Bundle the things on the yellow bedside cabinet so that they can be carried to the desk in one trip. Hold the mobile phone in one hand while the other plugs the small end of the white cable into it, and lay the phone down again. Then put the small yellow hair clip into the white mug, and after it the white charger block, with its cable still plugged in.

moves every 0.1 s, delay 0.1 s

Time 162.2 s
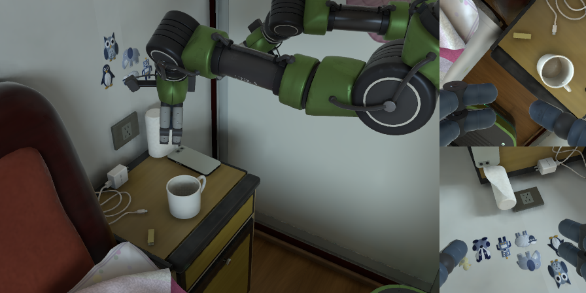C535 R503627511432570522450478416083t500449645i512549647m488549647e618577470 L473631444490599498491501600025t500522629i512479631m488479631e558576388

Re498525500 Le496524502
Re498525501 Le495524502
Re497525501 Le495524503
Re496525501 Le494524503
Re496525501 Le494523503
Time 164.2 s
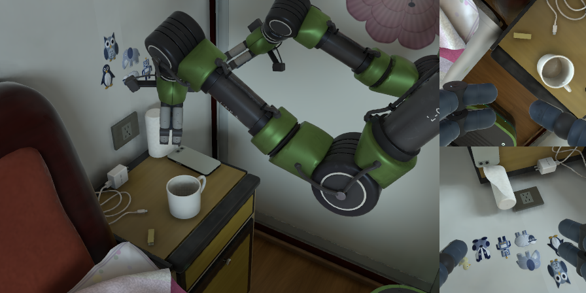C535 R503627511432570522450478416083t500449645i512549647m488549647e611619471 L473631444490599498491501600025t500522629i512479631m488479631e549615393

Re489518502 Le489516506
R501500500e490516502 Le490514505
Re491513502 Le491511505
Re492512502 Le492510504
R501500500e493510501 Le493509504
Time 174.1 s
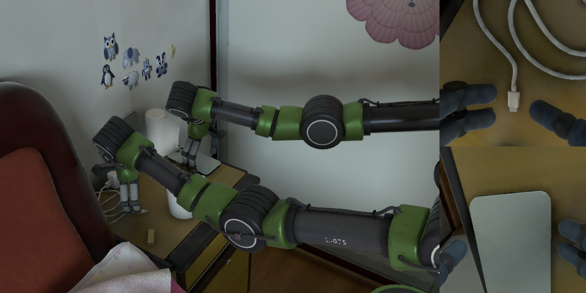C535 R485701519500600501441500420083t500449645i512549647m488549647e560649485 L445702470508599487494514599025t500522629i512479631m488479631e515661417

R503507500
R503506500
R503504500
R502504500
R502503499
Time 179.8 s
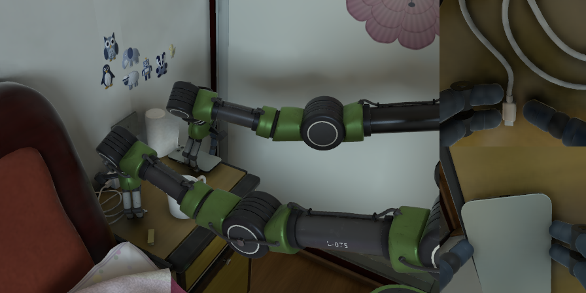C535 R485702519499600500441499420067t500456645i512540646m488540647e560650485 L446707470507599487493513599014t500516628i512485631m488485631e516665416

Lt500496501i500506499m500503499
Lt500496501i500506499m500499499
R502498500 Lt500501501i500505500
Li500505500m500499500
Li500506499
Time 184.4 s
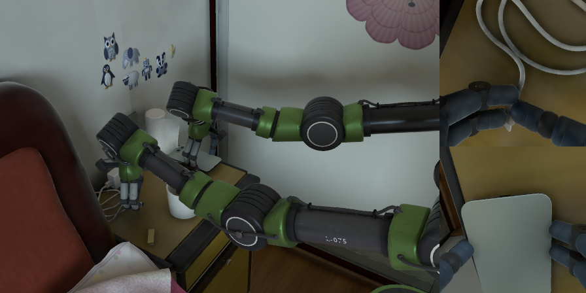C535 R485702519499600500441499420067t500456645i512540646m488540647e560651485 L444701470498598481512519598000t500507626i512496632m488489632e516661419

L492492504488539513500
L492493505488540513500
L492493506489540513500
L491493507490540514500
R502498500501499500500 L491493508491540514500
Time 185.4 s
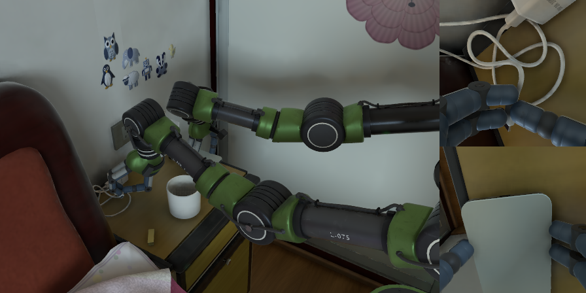C535 R486701519500600500443501418067t500456645i512540646m488540647e560651485 L435696476438578495575561525000t500507626i512496632m488489632e522666424

R505495503502494497500 L502489509493539517500
R504494503502494497500 L506488509492539517500
R504494503502494497500 L510487508490539517500
R504494503501494497500 L514486507489539518500
R504494503501495497500 L517485507487538518500
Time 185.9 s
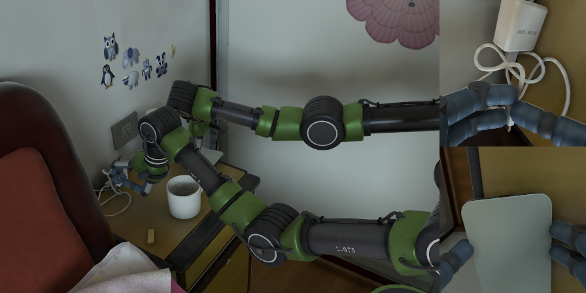C535 R487699521505600503450505413067t500456645i512540646m488540647e560650485 L435691481427562528558578477000t500507626i512496632m488489632e528678421

R504494503502495497500 L520485508486537518500
R504494503502494497500 L522485508484537517500
R504494503502494497500 L524486509483537516500
R504495503501494497500 L525486509483537515500
R504494503501494497500 L526487512485536515500
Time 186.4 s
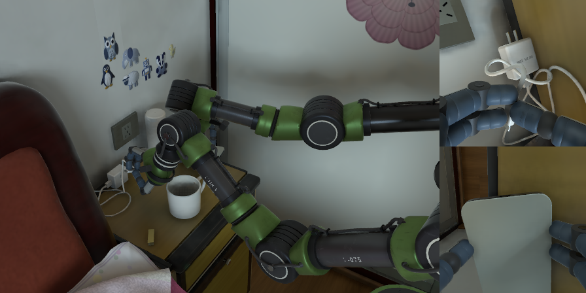C535 R488698522510599505458509410067t500456645i512540646m488540647e560650485 L443685485436553555514579440000t500507626i512496632m488489632e534687418

R504495503501494497500 L528489514487534513500
R504494503502494497500 L530491518490533512500
R504495503502495497500 L531494519493533511500
R504494503502495497500 L533496519496533510500
R504494503501494496500 L534496516498533508500
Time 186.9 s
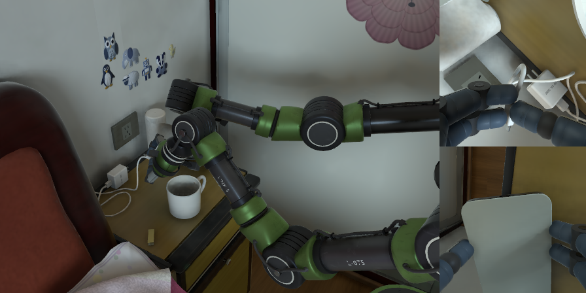C535 R489696524514599508467512407067t500456645i512540646m488540647e560650485 L455681492458555573466565432000t500506625i512495632m488489632e537690418

R504494503501494496500 L535496513499533507500
R504494503502494497500 L535496509500533507500
R504495503502494497500 L537496507500533507500
R504495503502494497500 L540497505500533506500
R504495504501495497500 L544499505501532504500
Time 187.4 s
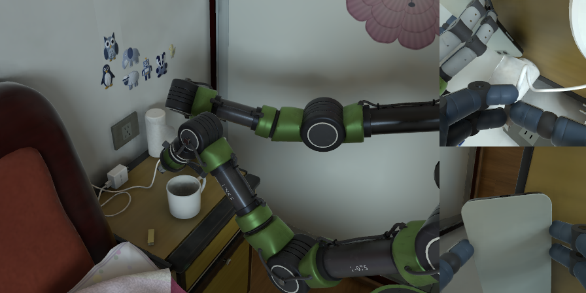C535 R490694525519598511476516404067t500456645i512540646m488540647e560651484 L471680498491553584431558456000t500506625i512496632m488489632e539694415

R504495503501496498500 L547501505502530500500
R503496502501496498500 L550503508503525494500
R503497501 L552506511504518487500
R502497501501498499500 L550509515505510481500
L546510517505502475500
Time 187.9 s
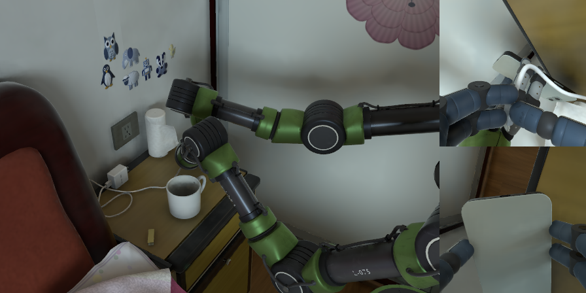C535 R491693526522597514483518403067t500456645i512540646m488540647e560652484 L491681501526550583421560489000t500506625i512496632m488489632e542697413

L539510519503496472500
L532510519501491470500
L525509519500488470500
L520509519498486470500
L516508519496485470500
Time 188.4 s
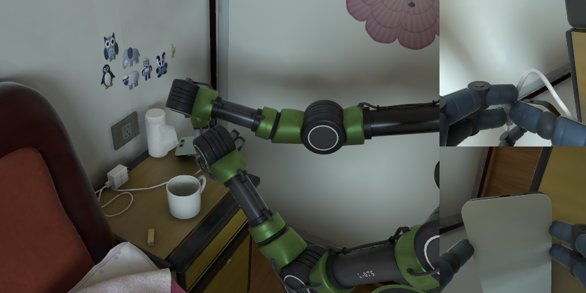C535 R491692527522596515484519403067t500456645i512540646m488540647e560652484 L508685509538533586451586489000t500506625i512496632m488489632e547700413

L513507519494485471500
L510506518493485471500
L507505519491486471500
L506505518490487472500
L504503518490489475500
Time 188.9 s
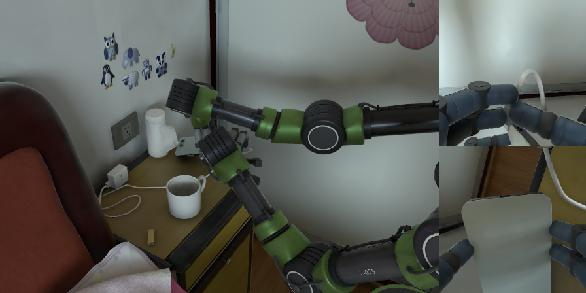C535 R491692527522596515483519403067t500456645i512540646m488540647e560652484 L513688517530525592496597475000t500506625i512496632m488489632e548700416

L501502515491491479500
L498501512493494484500
L495501508495496489500
L494501505
L494501502
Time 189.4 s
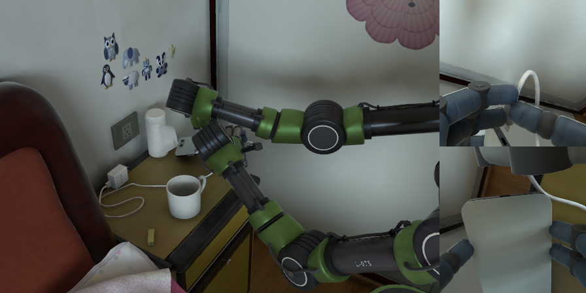C535 R491692527522596515483519403067t500456645i512540646m488540647e560652484 L513689523527529592528589464000t500506625i512496632m488489632e546695421

L495501501
hold
hold
L500499500
L500499500
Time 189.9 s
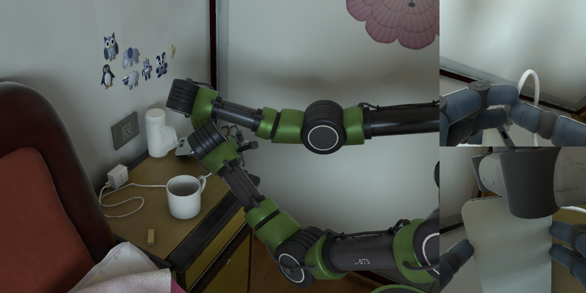C535 R491692527522596515483519403067t500456645i512540646m488540647e560652484 L511690524527529592530588464000t500506625i512496632m488489632e544693421

Ri500479496m500478495
hold
hold
hold
hold
R501498499
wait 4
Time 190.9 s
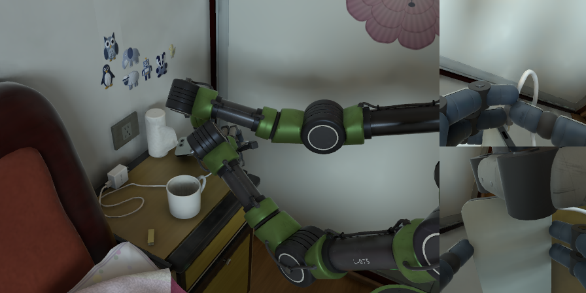C535 R491692527522596515483519403067t500456645i512540646m488540646e560652484 L511690524527529592530588464000t500506625i512497631m488489632e544693421

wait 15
L500500500502500500500
L499500500503500500500
L497501500505499500500
L497502500506499501500
L497502500505499501500
L498501500
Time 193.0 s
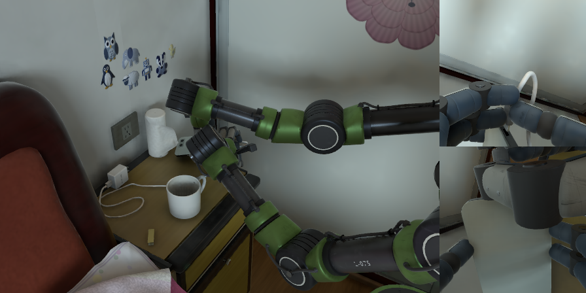C535 R491692527522596515483519403067t500456645i512540646m488540646e560652484 L509691524526524594530590469000t500506625i512497631m488489632e545694420

L498500500502500500500
hold
L500499500
L500499501
hold
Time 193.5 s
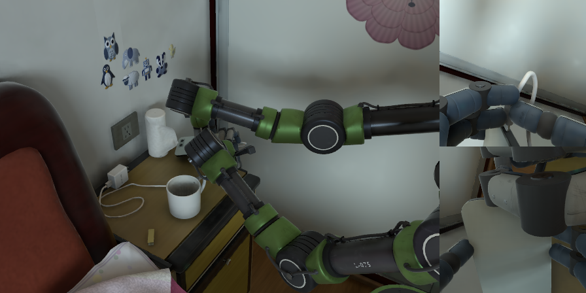C535 R491692527522596515483519403067t500456645i512540646m488540646e560652484 L509691524526521594530591471000t500506625i512496631m488489632e545695419

L501499501
L501498501
L501498502
hold
L500499501
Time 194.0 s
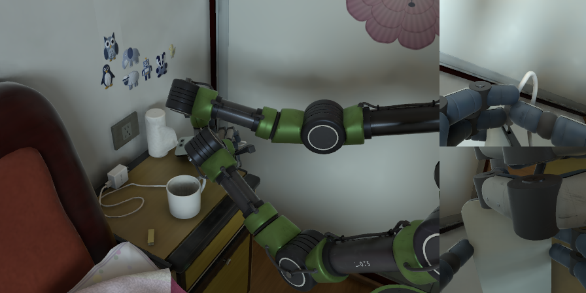C535 R491692527522596515483519403067t500456645i512540646m488540646e560652484 L509691525526521594530591471000t500506625i512496631m488489632e544695420

L500499499501502501500
L499499498501503502500
L499500497502504502500
L498501498502504502500
L498501498502504502500
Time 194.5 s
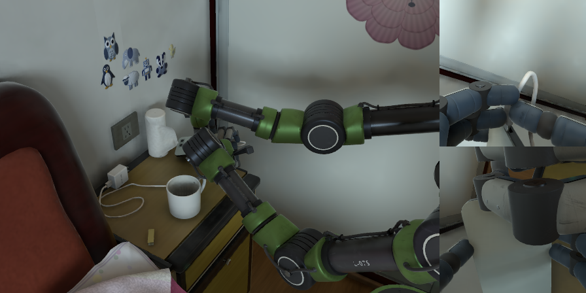C535 R491692527522596515483519403067t500456645i512540646m488540646e560652484 L508691525529521594527592472000t500506625i512496631m488489632e544694420

L498500498501504503500
L497500498501502503500
L496500499500501503500
L495500500
L495500500500499502500
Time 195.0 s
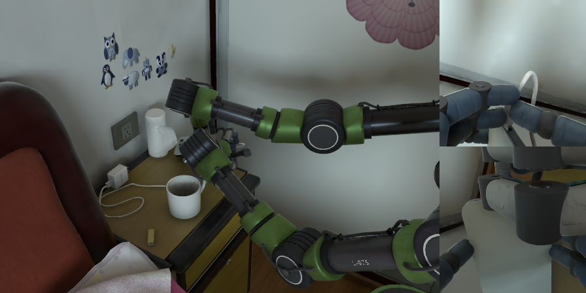C535 R490692527522596515483519403067t500456645i512540646m488540646e560652484 L507691525532520593523593472000t500506625i512497631m488489633e543693420

L495500500
hold
L496499499
hold
hold
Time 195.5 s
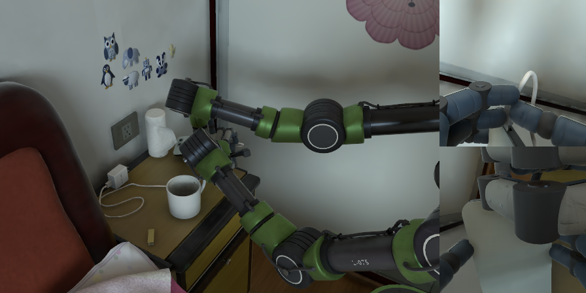C535 R490692527522597515484519403067t500456645i512540646m488540646e560651484 L507691525531520593522594472000t500506625i512497631m488489633e543693420

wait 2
L495500500
hold
L493500500500499501500
L492500500
hold
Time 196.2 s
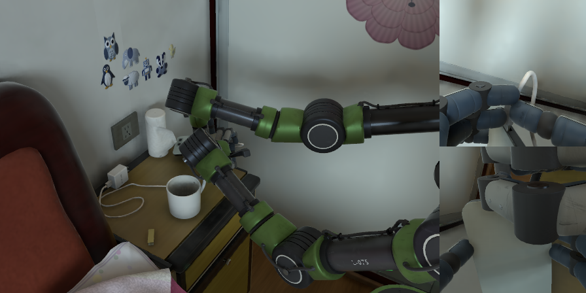C535 R490692527521597515484519403067t500456645i512540646m488540646e560651484 L507691525531520593521594472000t500506625i512497631m488489633e543693420

Ri500479497m500479497 L492500499
L492500499
hold
hold
hold
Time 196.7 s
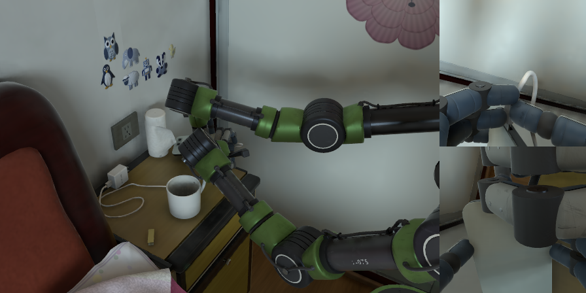C535 R490692527521597515484519403067t500456645i512540646m488541647e560651484 L506691525531521593521594472000t500506625i512496632m488489633e542693420

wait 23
L495499499
L497499499500500499500
L499499498500500498500
L502498498500500497500
L503498498499498497500
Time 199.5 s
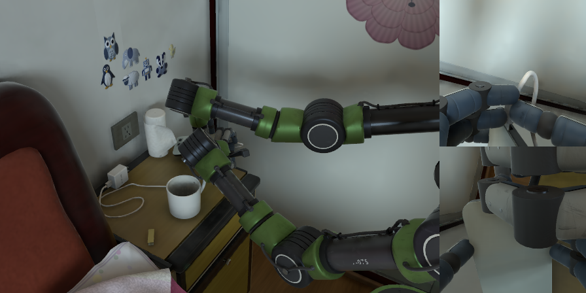C535 R490692527521597515484519403067t500457645i512540646m488541647e560651484 L506691525532520593522594472000t500506625i512496632m488489633e542693420

L504498498498496497500
L504498499498493497500
L503498500498493497500
L502499501499494498500
hold
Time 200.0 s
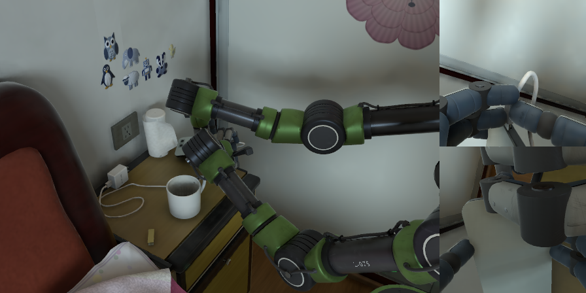C535 R491692527522596515483519403067t500457645i512540646m488541647e560652484 L508691525527521594528592472000t500506625i512496632m488489633e544695419

L501499500
hold
hold
hold
hold
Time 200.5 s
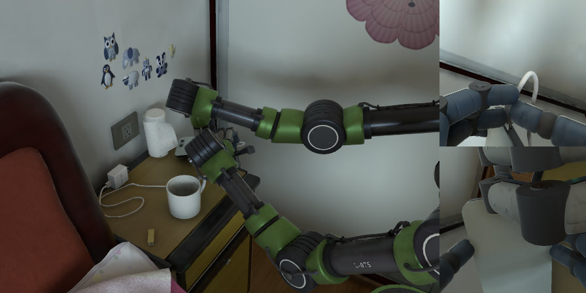C535 R491692527522596515483519403067t500457645i512540646m488541647e560652484 L508691525524521595529591472000t500506625i512496632m488489633e545695419

hold
hold
hold
hold
hold
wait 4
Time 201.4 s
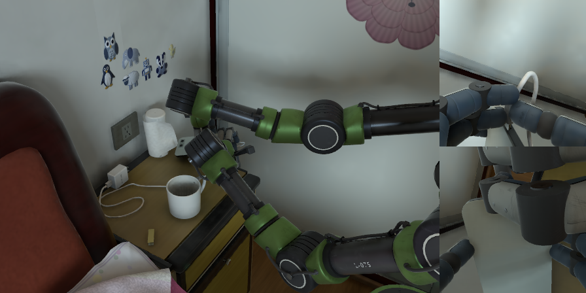C535 R491692527522596515483519403067t500457645i512540646m488541647e560652484 L508691525524521595529591472000t500506625i512496632m488489633e545695419

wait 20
L502499500
hold
L504499500499501501500
L505499500499502501500
L505499500499502502500
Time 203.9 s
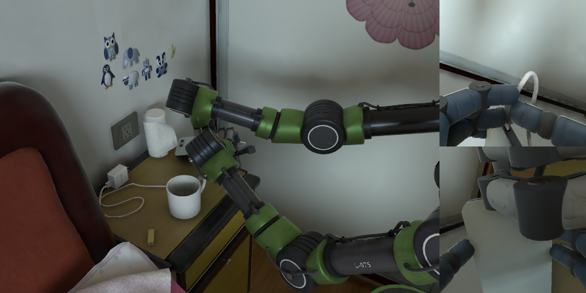C535 R491692527522596515483519403067t500457645i512540646m488541647e560652484 L508691525525522594529591471000t500506625i512496632m488489633e545695419

L504500501
L502500500500501501500
hold
hold
L501499500
hold
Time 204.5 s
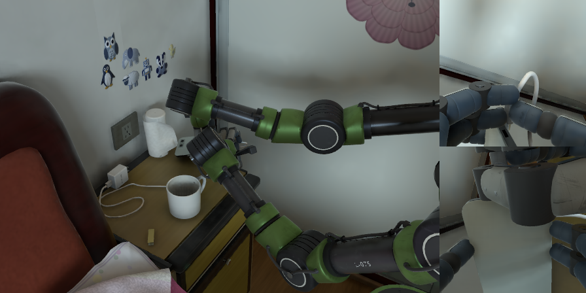C535 R491692527522596515483519403067t500457645i512540646m488541647e560652484 L509691525526523594527592470000t500506625i512496632m488489633e545695420

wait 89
L500499499
L499499499500500501500
L498499499501500501500
L497500500
L497500500
hold
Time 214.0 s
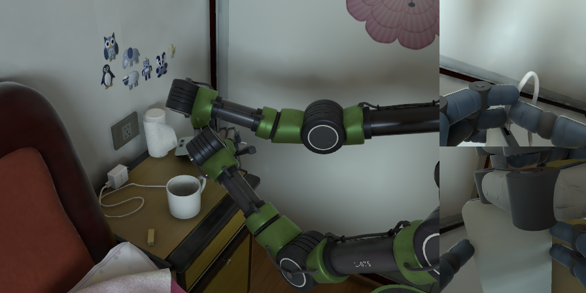C535 R491692527522596515483519403067t500457645i512540646m488541647e560652484 L509691525526522594526592471000t500506625i512496632m488489633e545695420

L499499500
L499499500
hold
L499499501
L500499501
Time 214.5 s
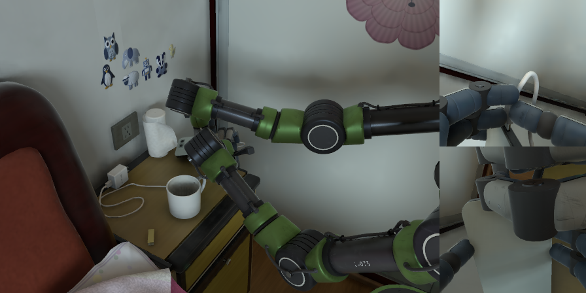C535 R491692527522596515483519403067t500457645i512540646m488541647e560652484 L508691525526522594526592471000t500506625i512496632m488489633e544694420

L500499502
hold
L501499502
hold
L500499501501501501500
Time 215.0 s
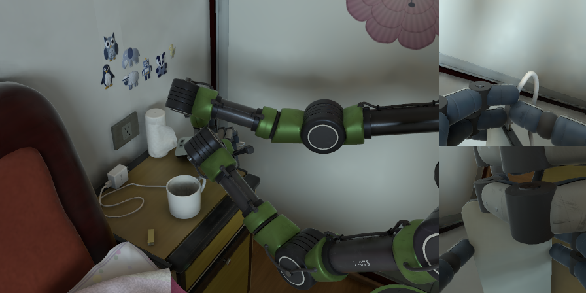C535 R491692527522596515484519403067t500457645i512540646m488541647e560652484 L508691526526522594526592471000t500506625i512496632m488489633e544694420

L500499500501502501500
L499500499502503502500
L498500499502504502500
L498500498502505502500
L498500498501504502500
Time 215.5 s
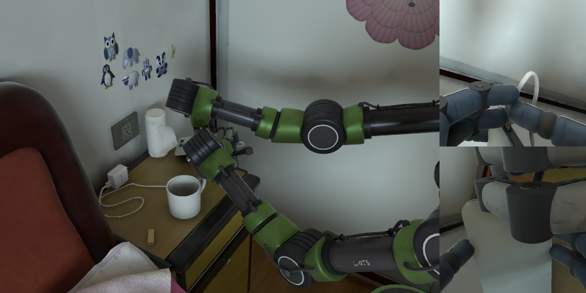C535 R491692527522596515484519403067t500457645i512540646m488541647e560652484 L507691526528521594524593472000t500506625i512496632m488489632e544694420

L497501498501504502500
L496501499501502503500
L496500500
L495500500
L495500500500499502500
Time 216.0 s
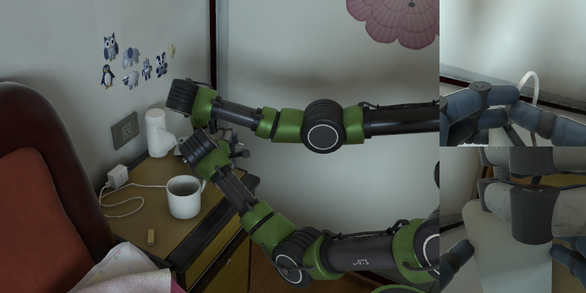C535 R490692527522596515484519403067t500457645i512540646m488541647e560651484 L507692525532520593520594473000t500506625i512496632m488489632e543693420

hold
hold
hold
hold
hold
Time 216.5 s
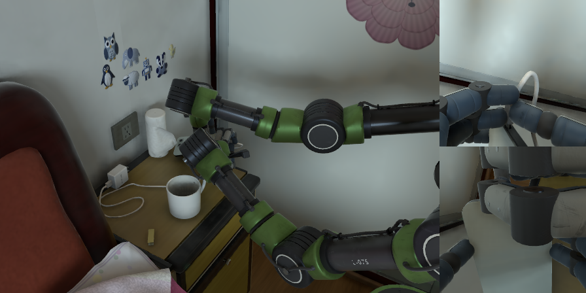C535 R490692527522596515484519403067t500457645i512540646m488541647e560651484 L506692525531521593518594473000t500506625i512496632m488489633e543693420

hold
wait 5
L496499500
L495499500
L493500500
L492500500
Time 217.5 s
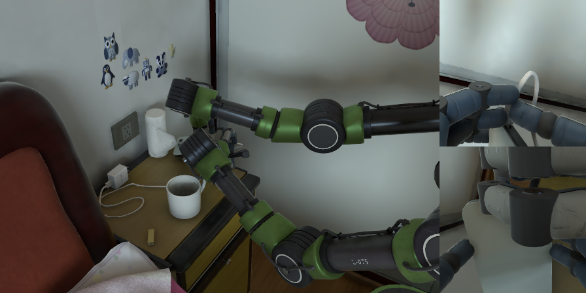C535 R490692527521597515484519403067t500457645i512540646m488541647e560651484 L506692526531521593518594473000t500506625i512496632m488489633e543693421

L492500500
L493500500500500501500
L494500500
hold
hold
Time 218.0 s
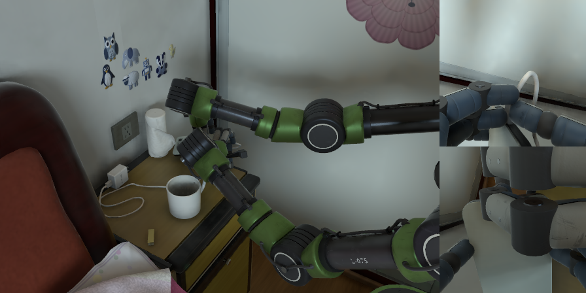C535 R490692527521597515484519403067t500457645i512540646m488541647e560651484 L505692526532521592518595473000t500506625i512496632m488489633e542692421

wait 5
L496499500
L497499499500499499500
L500499499
L502499498500500498500
L503498498500500497500
L504498498500501497500
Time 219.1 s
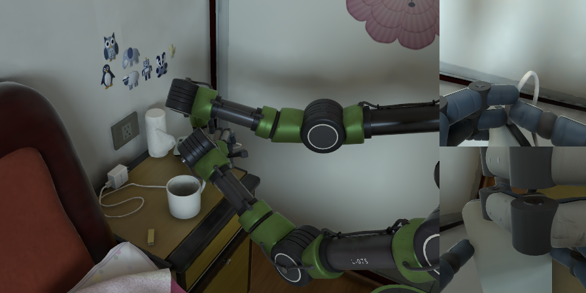C535 R490692527522596515484519403067t500457645i512540646m488541647e560651484 L505692526531521593519594473000t500506625i512496632m488489633e542692421

L504499499
L505499499500501498500
hold
hold
hold
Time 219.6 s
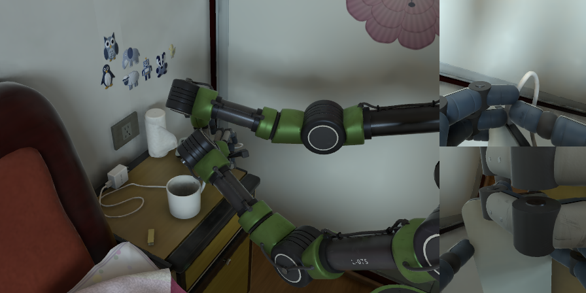C535 R491692527523596515483519403067t500457645i512540646m488541647e560652484 L507692525533519592522594472000t500506625i512496632m488489633e542692420

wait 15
L502499500
L501499500500500501500t500490495m500512492
Lt500495498i500506494m500508494
L500499500t500506502i500494497m500499496
Lt500513504i500486499m500493498
Lt500515505i500487499m500491498
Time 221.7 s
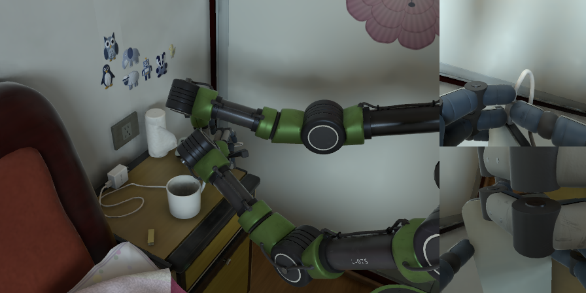C535 R491692527522596515483519403067t500457645i512540646m488541647e560652484 L506692525533520592522594472001t500508626i512492631m488488632e542692421

Lt500513504
Lt500505501m500496500
Lt500501500m500499500
Lt500499500
L501499498t500499500
L501498497
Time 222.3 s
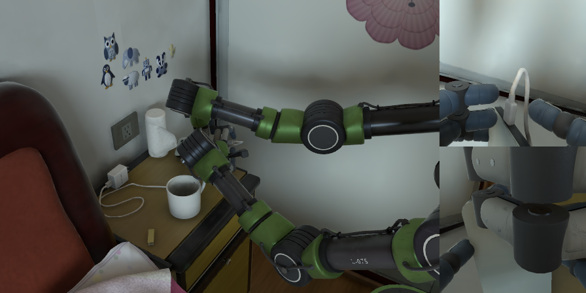C535 R491692527522596515483519403067t500457645i512540646m488541647e560652484 L506692525533520592522594472023t500521630i512481631m488481631e542692421

L502496491
L503494485500499501500
L505492477500498501500
L506490471500496500500
R501499499499501501500 L506489464500492500500
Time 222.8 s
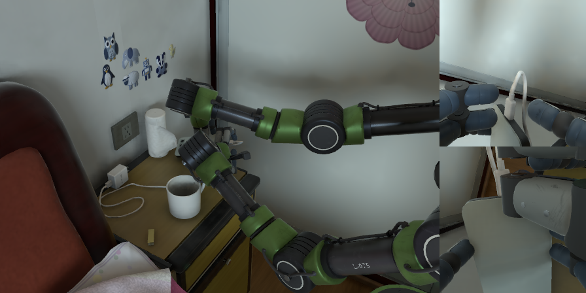C535 R491692527522596515483519403067t500457645i512540646m488541647e560652484 L507690520531520593521594473023t500521630i512481631m488481631e543695418

R501500499499501502500 L505488459500487500500
R500502499498503504500 L503488454500482500500
R500503498498504506500 L502488452500479500500
R499504498497506507500 L500488451501478500500
R500505497497506508500 L499488452501478500500
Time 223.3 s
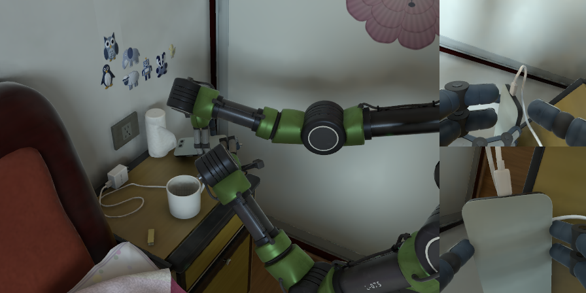C535 R490693526518598512479515403067t500457645i512540646m488541647e560653484 L508685502509520597527594478023t500521630i512481631m488481631e550706407

R499506497497506508500 L497489453500479500500
R499506497497506508500 L497490457500481500500
R499505498497506507500 L497492466500485500500
R499506498497506507500 L498494476501490500500
R499506498497506507500 L499496486500494500500
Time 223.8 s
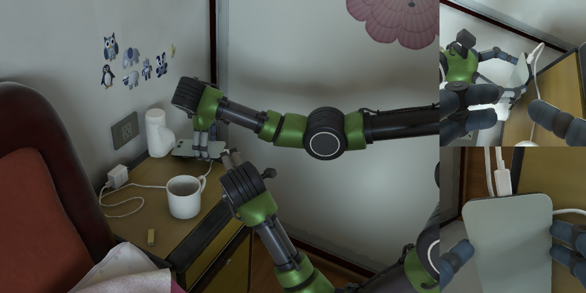C535 R489697525508599506469508405067t500457645i512540646m488541647e562658485 L506681484482520596532594486023t500521630i512481631m488481631e559713396

R499506497497506508500
R500505498497506508500
R499505498497506507500
R499503498498505506500
R500503498498504504500
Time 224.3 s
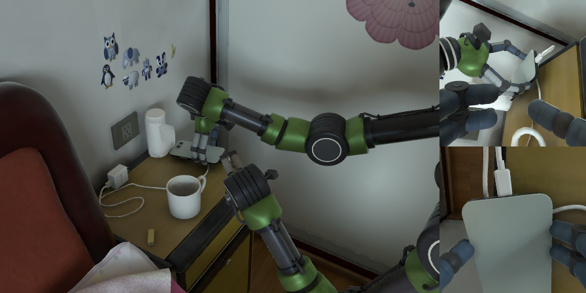C535 R488699524498600502460501408067t500457645i512540646m488541647e564662486 L505681481478520595533594488023t500521630i512481631m488481631e560714394

hold
hold
hold
hold
hold
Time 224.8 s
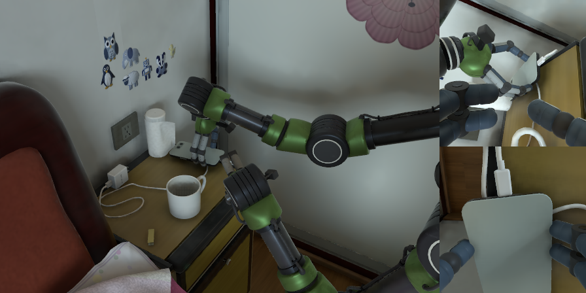C535 R488700524496600500458498409067t500457645i512540646m488541647e565664487 L505681481478520596533594488023t500521630i512481631m488481631e560714394

hold
L500500500
hold
hold
L501499500
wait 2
R501499500
R501500500
R501502499
R501504499
R501505499
R501505500
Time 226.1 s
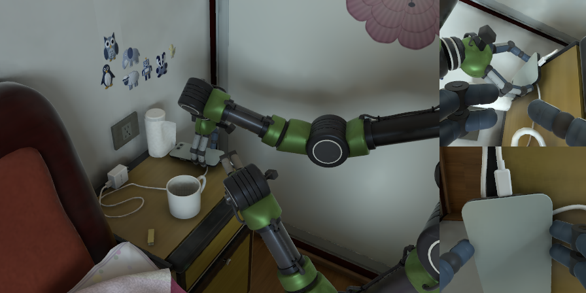C535 R488701524496600500458498409067t500457645i512540646m488541647e565664487 L505681481478520596533594488023t500521630i512481631m488481631e560714394

R501503500500500500500
R501503500t500521497i500484498m500484498
Rt500507500i500494500m500494500
Rt500499500i500501500m500501500
Rt500498500i500502500m500502500
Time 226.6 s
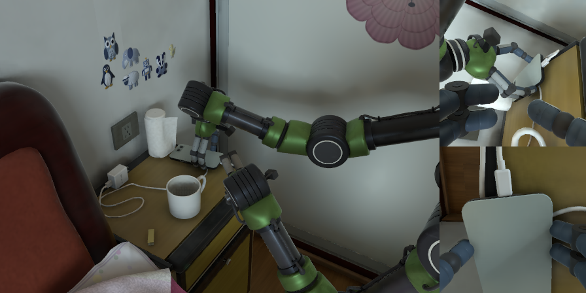C535 R488703524496600500458498409068t500456645i512541646m488541647e565664487 L505681481478520596533594488023t500521630i512481631m488481631e560714394

Rt500497500i500503500m500503500
Rt500496500i500504500m500504500
Rt500494500i500507500m500506500
Rt500497500i500505500
hold
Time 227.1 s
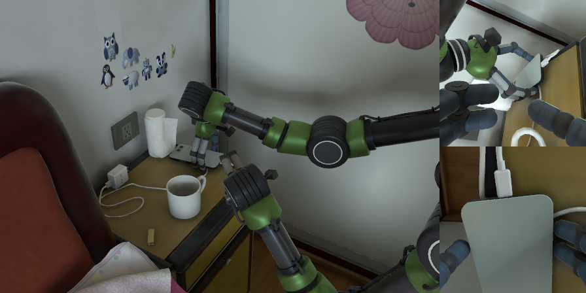C535 R488703524496600500458499409078t500451645i512546646m488546647e565665487 L505681481478520596533594488023t500521630i512481631m488481631e560714394

hold
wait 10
R501497500 L501497500
R501492500e499490500 L501492500e500493500
R501484500e499482500 L501485500e500485500
R501476500e499474500 L501476500e500477500
